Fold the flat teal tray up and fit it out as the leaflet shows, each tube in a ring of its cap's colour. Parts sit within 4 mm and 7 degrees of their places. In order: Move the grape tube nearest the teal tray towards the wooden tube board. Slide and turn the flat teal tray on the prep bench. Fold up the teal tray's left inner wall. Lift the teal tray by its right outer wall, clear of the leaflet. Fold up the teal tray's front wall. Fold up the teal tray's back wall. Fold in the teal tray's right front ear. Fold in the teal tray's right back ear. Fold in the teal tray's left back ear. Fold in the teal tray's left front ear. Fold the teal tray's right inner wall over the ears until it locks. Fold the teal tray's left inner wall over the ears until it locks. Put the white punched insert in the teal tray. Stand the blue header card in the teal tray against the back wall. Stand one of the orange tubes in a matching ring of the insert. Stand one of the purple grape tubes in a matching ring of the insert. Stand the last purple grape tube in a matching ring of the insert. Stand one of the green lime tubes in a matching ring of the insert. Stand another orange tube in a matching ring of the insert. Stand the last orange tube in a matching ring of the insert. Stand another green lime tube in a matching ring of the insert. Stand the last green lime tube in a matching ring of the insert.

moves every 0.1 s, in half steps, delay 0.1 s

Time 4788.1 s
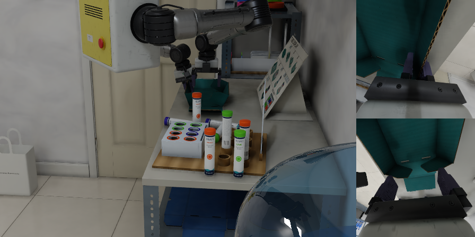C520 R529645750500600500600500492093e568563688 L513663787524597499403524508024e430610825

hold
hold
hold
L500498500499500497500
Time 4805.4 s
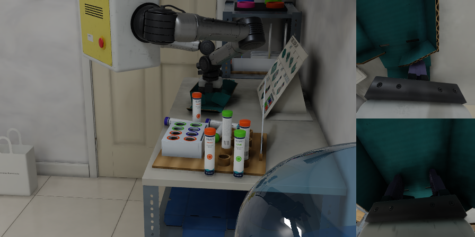C520 R534668760502600509596500474059e564580693 L537664810508597477422520559000e453604823

L501496484505490510500
L505490470507482519500
L504490460510478522500
L497494456511476523500
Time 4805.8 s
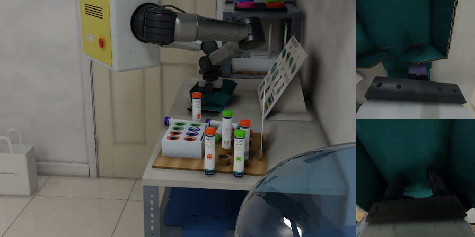C520 R534668760502600509596500474059e564580693 L538662805500599483414508551000e458603821

L483504454511472521500e521498492
L474512458510472518500e508500495
L468516468507478511500
L468518476503484507500
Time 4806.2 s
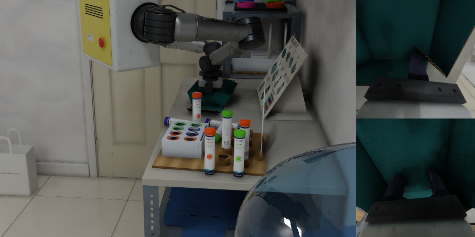C520 R534668760502600509596500474059e564580693 L533664797490599489406494534000e460603820

L467518484501486503500
L474516489500490500500
L499506502499498497500
L528492515497504493500
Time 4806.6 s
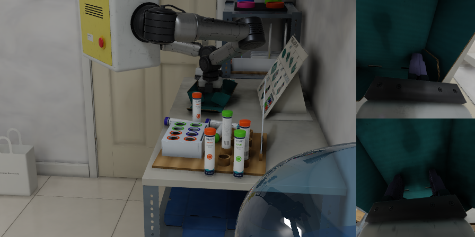C520 R534668760502600509596500474059e564580693 L529667795490599489404494527000e457605821

L545482526496506491500
L548474529497506489500
L533452530501500491500
L519430526505494496500
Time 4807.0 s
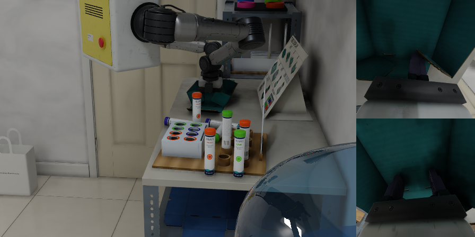C520 R534668760502600509596500474059e564580693 L539660801497599488405501530000e460602820

L513430513508494498500
L517444496513496498500
L518464486515498498500
L517480480514498497500
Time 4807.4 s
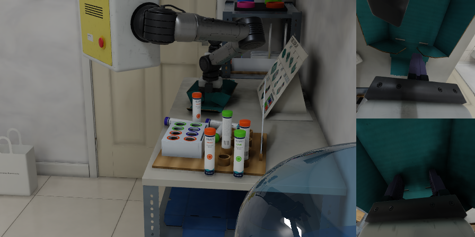C520 R534668760502600509596500474059e564580693 L543648801499600496404500527000e464596821

L509492485509500496500
hold
hold
hold
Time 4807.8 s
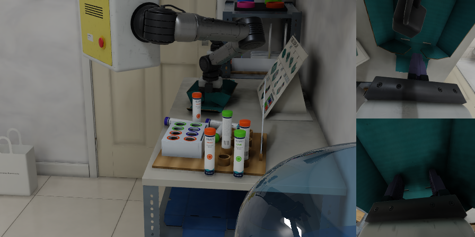C520 R534668760502600509596500474059e564580693 L544647799501600500404501527000e465596821

hold
hold
L496502500
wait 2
L498502499
hold
R499524497 L494502499500500500540
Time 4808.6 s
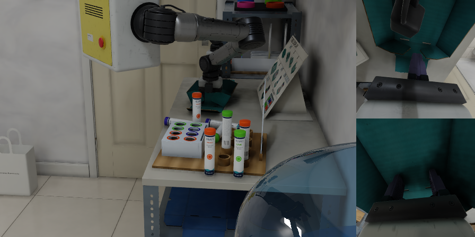C520 R534668760502600509597500474059e564580693 L544647799501600500404501527000e465596821

R498508499 L478502494499500494540
R499490502503500499500e502488501 L460500489497500486540
R499466502e507472497 L441500485494500480540
R501444503e508456498 L433500482492500474540
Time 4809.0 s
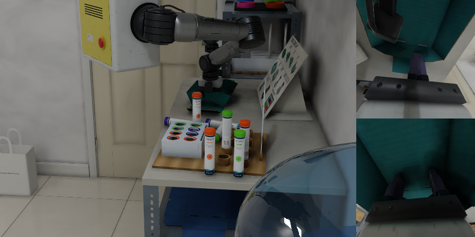C520 R534665760503599510596500474059e565577692 L536647797510600498404510526005e454597825

R502432504e510454492 L429500482492500474540e400500528
R500428500e511454490 L430500480492500474500e402494522
R499432494500498500500e509454489 L432502481492500474500
R494444487497496501500 L439510481492500474500
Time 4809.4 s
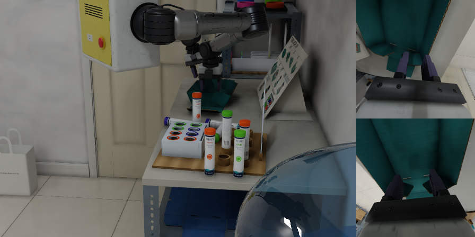C520 R534650760503599510597500474059e567567690 L521647793529595493408530525041e433597830

R486464473492486502500 L466524483494500482500
R480482460487476502500 L493538489497500493496
R484494457487476502500 L511544493
R484498464487480502500 L515542495500500500490
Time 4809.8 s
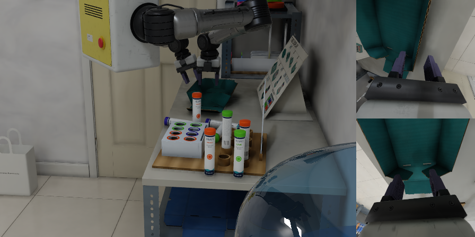C520 R531644753501600503599500488059e568563688 L517653791537592490411538524045e427600829

R487502480492488502500 L514540497
R494502494 L514536497500500500490
L514534497
L513530498
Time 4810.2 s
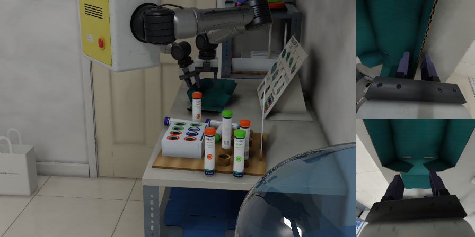C520 R529644750500600500600500493059e568562688 L520661790537592490411538524030e430605827

L507518500
hold
L500502500
L498500499502500501470
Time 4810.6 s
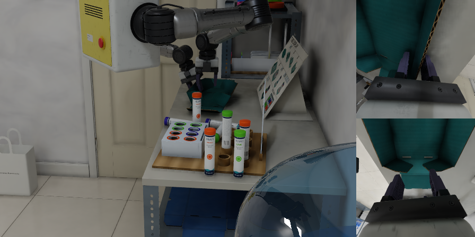C520 R529644750500600500600500493059e568563688 L521664790537592490411538524030e431606827

hold
L500500500
hold
hold
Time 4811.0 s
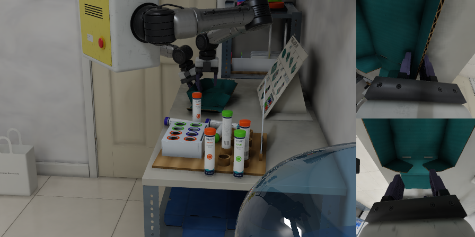C520 R529644750500600500600500493059e568563688 L521664790536593491411537525014e431606827

hold
hold
hold
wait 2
L498502499499498502500
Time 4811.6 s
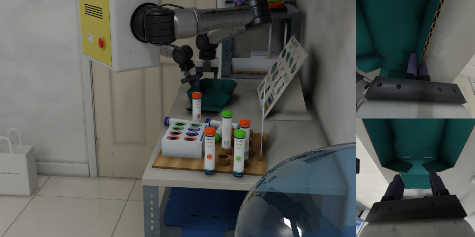C520 R529644750500600500600500493059e568563688 L521664790537593491411538525002e431606827

L486500496499492502500
L475498491500486500500
L467498489500482500500
L467500489500482500500
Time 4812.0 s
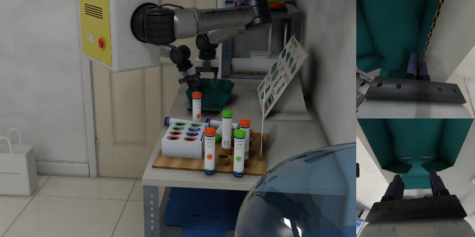C520 R529644750500600500600500493059e568563688 L517663788537593494409537516002e427606827

L471500489498484499500
L473500490500484500540
L483500494500490500540
L495500497500498500540
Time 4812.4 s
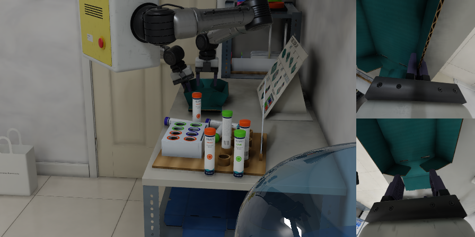C520 R529644750500600500600500493059e568563688 L511663786538593498408538506007e423607826

L500500500500500500538
hold
L500500500
hold
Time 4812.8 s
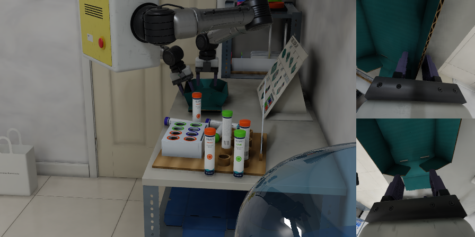C520 R529644750500600500600500493059e568563688 L511663786538593498408538506043e423607826

hold
L500498500
L493482500
L486464500
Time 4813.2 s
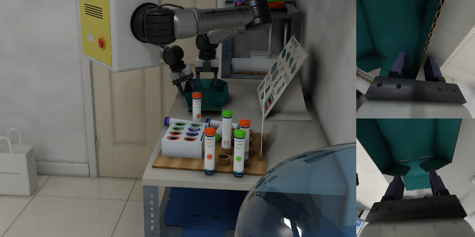C520 R529644750500600500600500493059e568563688 L511662786538593498408538506045e423606827

L483450504499500502500
R500500500 L491448506500500504514
L516460512502500513500
L542472516501500522527
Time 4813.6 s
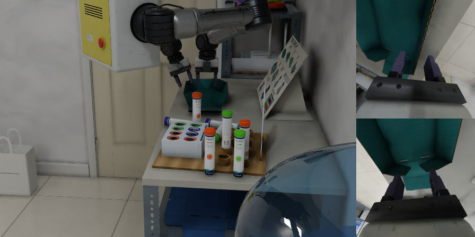C520 R529644750500600500600500493059e568563688 L509652788534594499406534506045e423602829

L557476519500500526500
L560478521502500527536
L558480520502500527500
L558482520502500527527
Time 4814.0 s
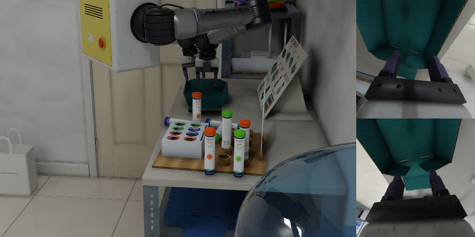C520 R529644750500600500600500493059e568563688 L522647792514599499401514506076e442600828

L551486524501500524500
L541494528500500519500
L523506531501500510500
L511512528
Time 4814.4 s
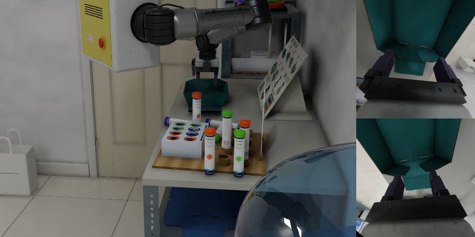C520 R529644750500600500600500493059e568563688 L531646798500600500400500506094e454599825

L503510518
hold
hold
hold
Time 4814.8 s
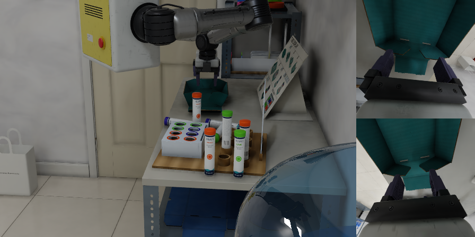C520 R529644750500600500600500493059e568563688 L531647800500600500400500506094e453599825

hold
hold
hold
R499500502 L502498501
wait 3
R498500487500512500490 L500512500
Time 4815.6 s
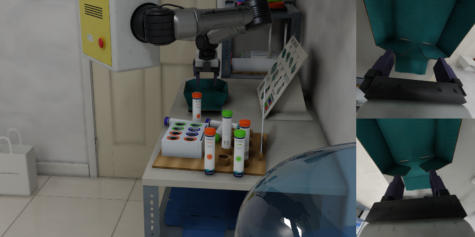C520 R529644750500600500600500493059e568563688 L532647800500600500400500506094e454599825

R499500476500526500480 L501524503500500500489
R498502468500534500500 L501522503
R498502468500536500472e509492482 L500512500500500500475
R497502470500536500500 L500506500
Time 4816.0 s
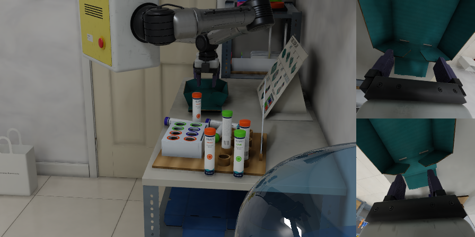C520 R528645745500600500597500474043e570562684 L532650801500600500400500506084e453600824

R500502469500536500480 L500504500500500500475
R500502469500534500500 L500506500
R498502468500534500488 L498508499500500500480
R498504468500534500500 L498510499
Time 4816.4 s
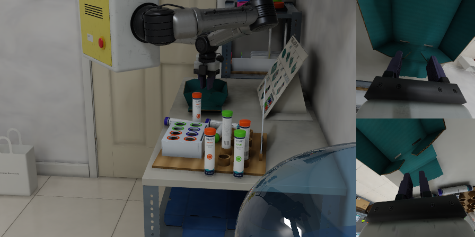C520 R528645738500600500586500449014e572562679 L532652801500600500400500506050e453601824

R498504468500534500490 L501512498500500500482
R499504471500536500500 L501514498
R497506470499536502500e507504481 L501514498500500500481e503498499
R497508470499534502500e508504479 L498518499
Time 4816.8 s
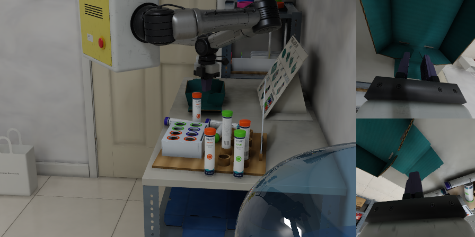C520 R528646732500600500570500428000e574563674 L532654801501600500400501506023e453601824

R499508471500534500500e508510479 L500518500500500500481
R499512471500536500500e508512479 L498518499
R499512471500536500500 L499514497
R499512471500534500500 L498514499
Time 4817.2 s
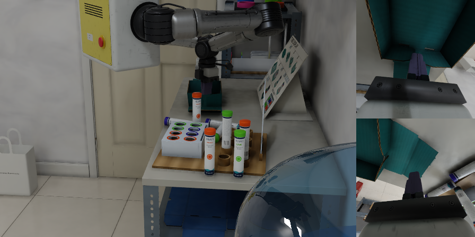C520 R528648726500600500548500412000e576566670 L532657801501600500400501506000e453602823

R499512471498534499500 L498520499499500502512
R497514470500534500500
R497512470500536500500 L496516500
R498512468500536500500 L496514500
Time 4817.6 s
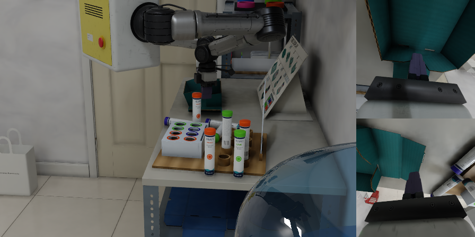C520 R527651720500600500524500403000e577570664 L532657801501600500400501507000e453602823

R499512471500534500500e505512477 L497512498
R498512473500532500500
R499510476500528500500
R499506483499518502500
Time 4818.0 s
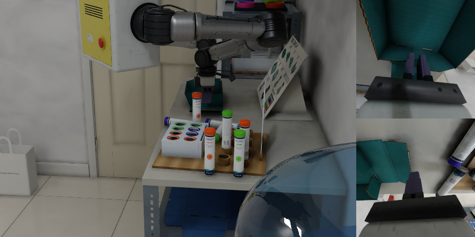C520 R527653714500600500499500400000e578573659 L532657801501600500400501506010e453602824

hold
hold
hold
L499496497
L499480497
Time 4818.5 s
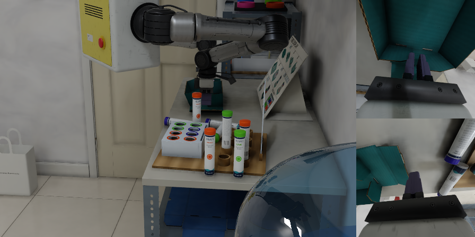C520 R527654713500600500494500400000e578574658 L532657801501600500400501506011e453602824

L501466498
L502462501500500500508
L503472499
L502486497500500500522
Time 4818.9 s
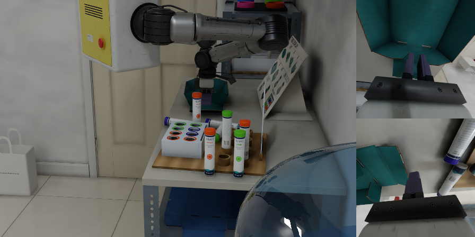C520 R527654713500600500494500400000e578573658 L532650801500600500400500506012e454599825

L502494497
L503496499500502500531
L502496501
L502496501500502500527
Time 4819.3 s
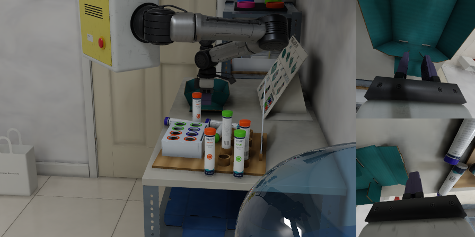C520 R527654712500600500494500400000e578573658 L532649800500600500400500507039e454599825

L503498499
L503498499500502500523
L503498499
L503498499
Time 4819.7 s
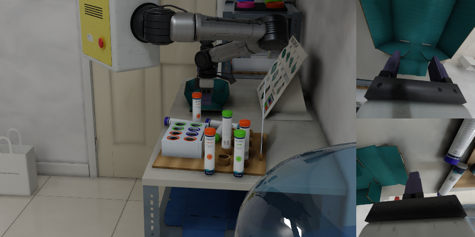C520 R527654712500600500494500400000e578573658 L533648800500600500400500509075e455599825

hold
hold
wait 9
Re498486511
Re498458527
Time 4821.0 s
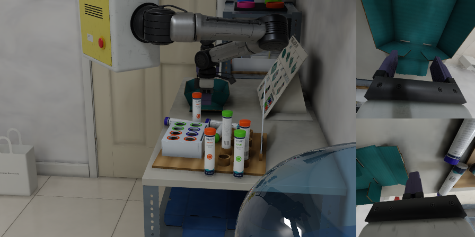C520 R527654712500600500494500400000e578572659 L533648800500600500400500509076e455598824

Re494442541
Re488438546
Re485436547
Re486450538
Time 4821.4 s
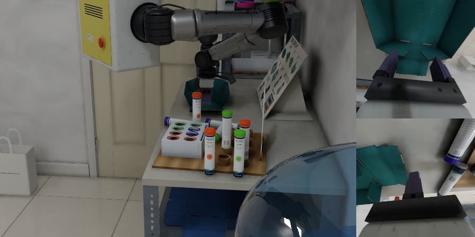C520 R527654712500600500494500400000e576559668 L533648800500600500400500509076e455599824

hold
hold
hold
L499510502500498500500
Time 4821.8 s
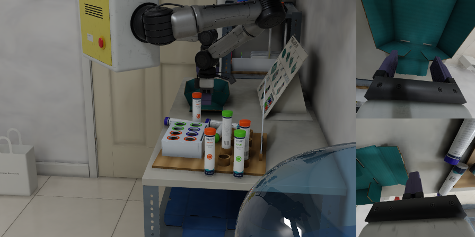C520 R527654712500600500494500400000e575556671 L533648800500600500400500509076e455598824

L497520505502496501496
L496522502
L498516499500500500488
L500512500
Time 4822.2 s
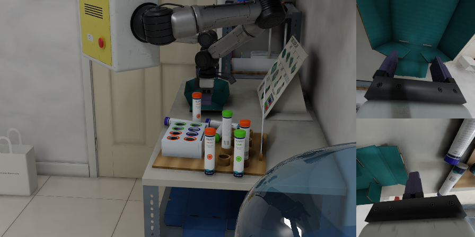C520 R527654712500600500494500400000e575556671 L533651800500600501400500507074e454600824

L498514499500500500485
L498514499
L498514499499500502487
L498516499
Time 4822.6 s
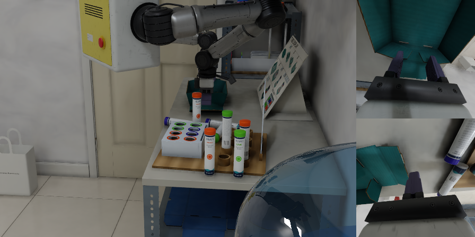C520 R527654713500600500494500400000e575556671 L533652801501600501400501507050e454601824

L498514499
hold
hold
hold
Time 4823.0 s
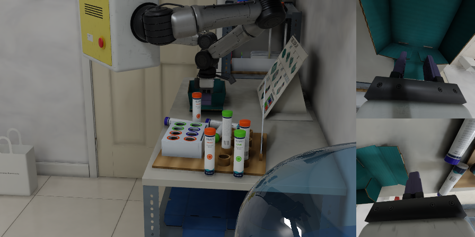C520 R527654713500600500494500400000e575556671 L533653801500600500400500507041e454601824

hold
hold
R501520498511500497500e508536479 L499514497
R501540498523500498500e519574451 L499516497
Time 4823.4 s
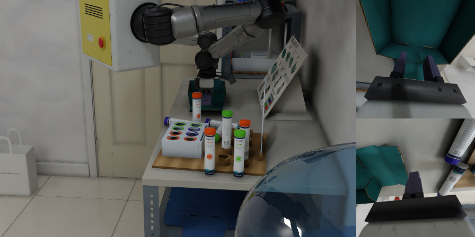C520 R527655713501600503494503400000e576559669 L533653801500600500400500507040e454601824

R499550497529500499500e518596429 L498516496
R500550500532500498500e511602422
R501542506533500497500e500598425
R502532513532500498500e495584429
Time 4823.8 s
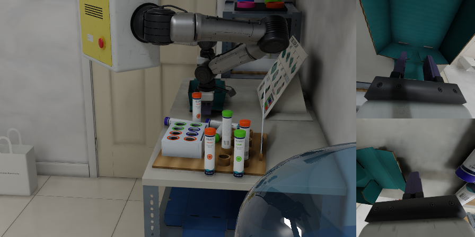C520 R527666714502597525494525403000e578580654 L533653801501600500400501507040e454601824

R503512518527500498500e492558448
R502494520520500498500e493538463
R501480517514500500500e494526468
R502474513510500499500e495520474
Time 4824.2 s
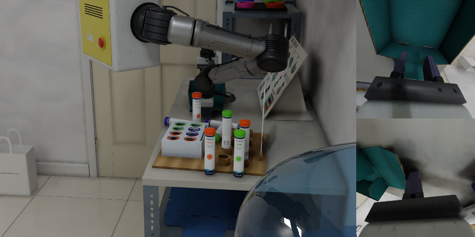C520 R527665718503591540494541409000e577589644 L533653801501600500400501507040e454601824

R502472515508500498500e497514482
R501470524509500501510e498506496
R502470532507500500507
R502470539507500500518
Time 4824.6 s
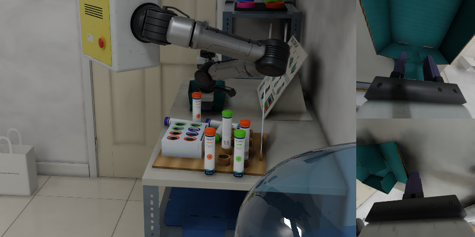C520 R528659723503589546495546411000e576591643 L533653801501600500400501507040e454601824

R501470540507500500500
R501474540507500500529
R503480537
R502488532e502484532
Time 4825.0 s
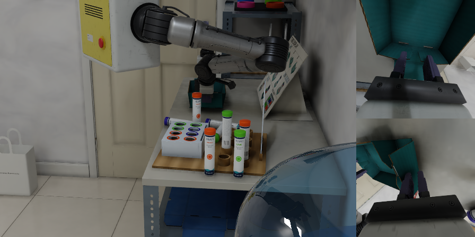C520 R528653732503587550495550413022e577589649 L533653801501600500400501507040e454601824

R501494517e501488522
Re500496507
hold
R500500500
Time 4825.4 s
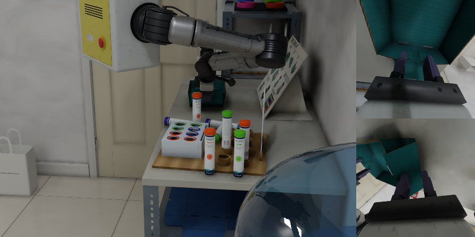C520 R528652734503587550495550413029e577587651 L533653801501600500400501507040e454601824

R500500500
hold
R500500500500500500514
R500500507
R501498517500500500524
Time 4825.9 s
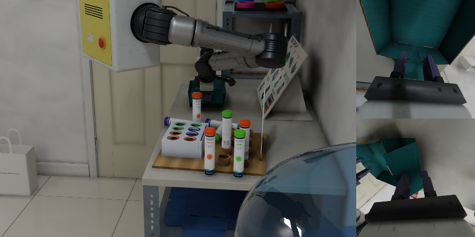C520 R528652735503587550495550414029e577587652 L533653801501600500400501507040e454601824

R501498522
R501498524
R502498534
R501498543 L498516496499500502488
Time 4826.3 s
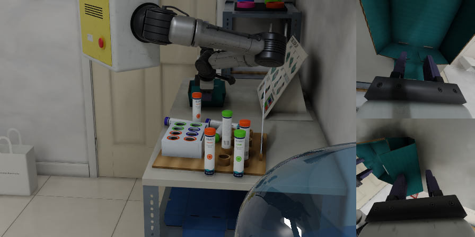C520 R529652740503587550495550414053e576587657 L533653801501600500400501507040e454601824

R504498547 L498518496
R502498546e493492542 L497520498
R503502542 L497522498
R501508536497500501500 L498520496
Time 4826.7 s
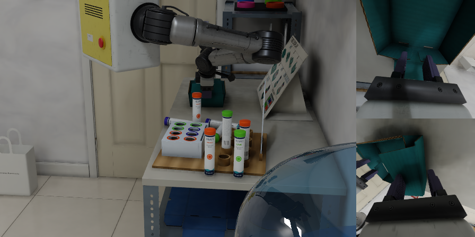C520 R529651750503587550495550414053e574586666 L533654801501600500400501507027e454601823

R501518524491500499500
R502528513483500501496
R501532503473500502500
R501530498467500501493
